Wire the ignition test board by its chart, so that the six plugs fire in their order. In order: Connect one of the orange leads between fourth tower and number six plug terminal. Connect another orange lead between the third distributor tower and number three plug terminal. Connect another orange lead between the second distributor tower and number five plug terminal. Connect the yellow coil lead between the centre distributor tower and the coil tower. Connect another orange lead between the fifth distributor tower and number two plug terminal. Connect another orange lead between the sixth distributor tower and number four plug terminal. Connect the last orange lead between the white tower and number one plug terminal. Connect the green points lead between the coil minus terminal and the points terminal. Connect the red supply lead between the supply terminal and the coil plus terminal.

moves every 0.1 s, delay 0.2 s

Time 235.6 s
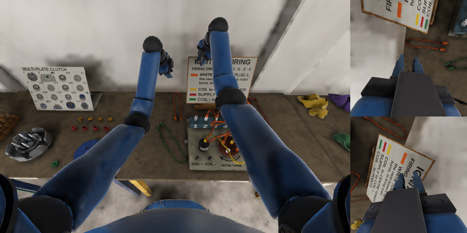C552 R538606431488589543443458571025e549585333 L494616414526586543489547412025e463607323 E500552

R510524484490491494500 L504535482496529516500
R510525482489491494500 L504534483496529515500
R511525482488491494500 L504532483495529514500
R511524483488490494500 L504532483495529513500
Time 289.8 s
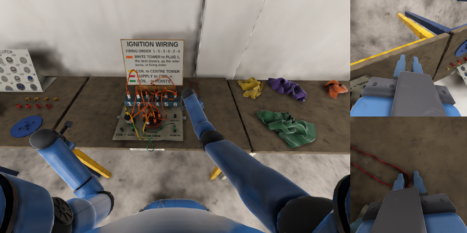C552 R546678411547581536560500420021e537622313 L364662328470591530414461533020e429652262 E500552

hold
hold
hold
R501486498
R501470495
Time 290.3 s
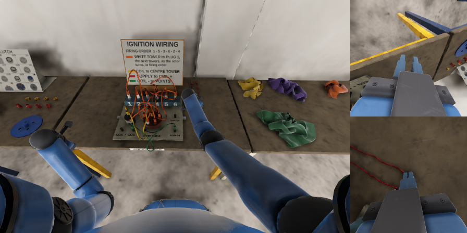C552 R546678411547581536560500420002e537622313 L364662327470591530414461533020e429652262 E500552

R502457487
R504451478500500499500
R505450470
R506453465
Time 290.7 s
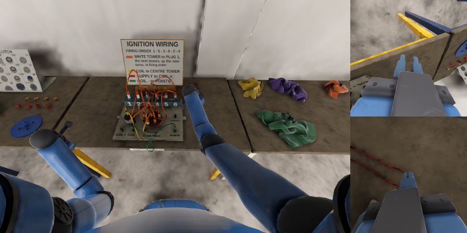C552 R547666408546581536560501420002e538626309 L364662327470591530414461533020e429652262 E500552

R508467457499501499500
R509482449
R511493444
R512502443500500499500
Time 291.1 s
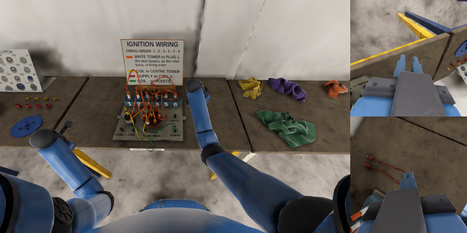C552 R549647393547580537561501421002e539634301 L364662327470591530414461533020e429652262 E500552

R511517446
R510531451499501500500
R510539456
R509543460
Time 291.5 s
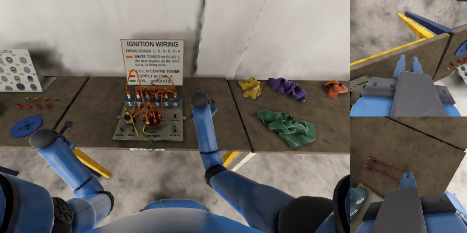C552 R554649369547580537561501421002e543646283 L364662327470591530414461533020e429652262 E500552

R507541467499500500500
R505538474
R503532485
R501525494
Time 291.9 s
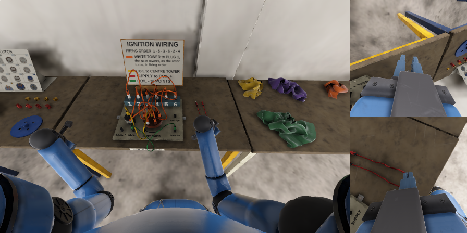C552 R557668350547581536561500420002e550655257 L364662327470591530414461533020e429652262 E500552

R500514498
hold
hold
hold
